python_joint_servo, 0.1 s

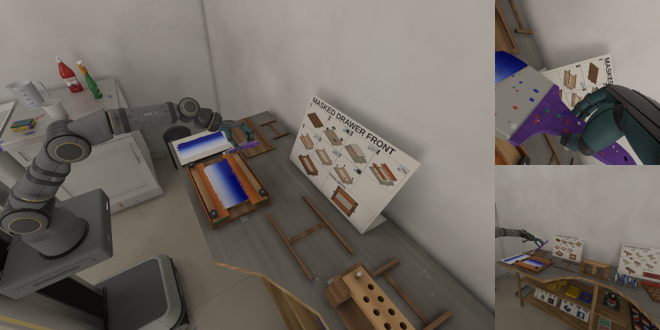R joints 2 41 7 59 -49 35 20, 712 -56 205, 22 -48 -85, 97 5 22, 27, tips 12 20 104, 18 59 105, 4 61 105. Torso joints 513. Base. Camera 477 -609 703, 28 65 -71, 89 -45 -5
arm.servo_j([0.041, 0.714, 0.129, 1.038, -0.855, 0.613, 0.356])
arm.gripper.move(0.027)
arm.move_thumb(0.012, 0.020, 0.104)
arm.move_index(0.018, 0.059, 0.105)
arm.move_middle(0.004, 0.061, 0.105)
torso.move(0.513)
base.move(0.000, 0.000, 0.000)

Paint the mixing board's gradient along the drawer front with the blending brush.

arm.servo_j([0.040, 0.715, 0.129, 1.035, -0.855, 0.615, 0.356])
arm.gripper.move(0.012)
arm.move_thumb(0.015, 0.050, 0.092)
arm.move_index(0.017, 0.040, 0.099)
arm.move_middle(0.004, 0.049, 0.101)
base.move(0.013, 0.010, 0.000)
